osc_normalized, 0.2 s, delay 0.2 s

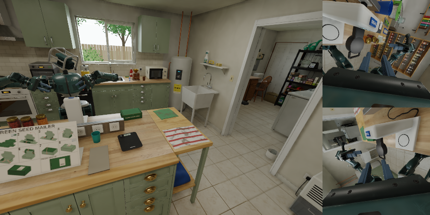R 425 -112 372, 2 86 -51, -2 -51 -86, 30. L 430 110 376, 1 -87 -50, 0 -50 87, 31. Base. Camera 1864 177 770, -78 46 -42, 48 87 6

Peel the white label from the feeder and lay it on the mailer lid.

[0.000, 0.000, 0.000, 0.000, 0.000, 0.000, 0.45, 0.000, 0.000, 0.000, 0.000, 0.000, 0.000, 0.44, -0.022, -0.197, 0.010]
